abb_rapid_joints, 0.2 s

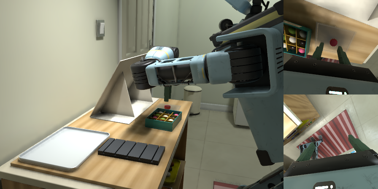R joints 148 83 -103 112 -81 104 -150, 402 -460 215, -1 -1 -100, 0 -100 1, 110. L joints 105 9 -79 90 77 -99 100, 480 -17 80, -1 1 -100, 36 -93 -1, 45. Torso joints 387. Base. Camera -160 991 423, 60 -75 -27, -78 -63 2
T_ROB_R: MoveAbsJ [147.5,83.3,-102.5,112.2,-80.8,104.4,-150.4], vmax, fine, tool0;
T_ROB_R: g_MoveTo 110.0;
T_ROB_L: MoveAbsJ [105.3,9.0,-78.8,90.0,77.2,-99.4,100.1], vmax, fine, tool0;
T_ROB_L: g_MoveTo 45.2;
Set_torso [386.9];
Set_base [0.0,0.0,0.0];

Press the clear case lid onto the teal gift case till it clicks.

T_ROB_R: MoveAbsJ [147.5,83.3,-102.5,112.2,-80.7,104.4,-150.3], vmax, fine, tool0;
T_ROB_L: MoveAbsJ [103.9,7.6,-79.8,87.9,75.1,-97.6,99.6], vmax, fine, tool0;
